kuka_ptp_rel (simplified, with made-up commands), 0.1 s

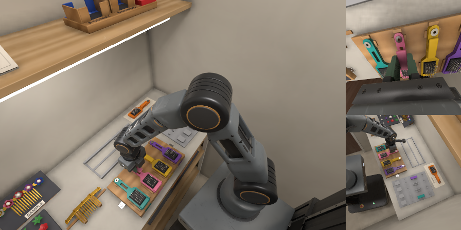R joints -27 29 113 0 38 17, 434 188 84, 1 0 -100, 17 -99 0, 20. Torso joints 493. Base. Camera 89 321 759, 47 -49 -73, -71 -70 1

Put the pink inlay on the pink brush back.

PTP_REL {A1 -0.02, A2 0.62, A3 -0.05, A4 0.01, A5 -0.56, A6 0.02}
GRIP(0.0)
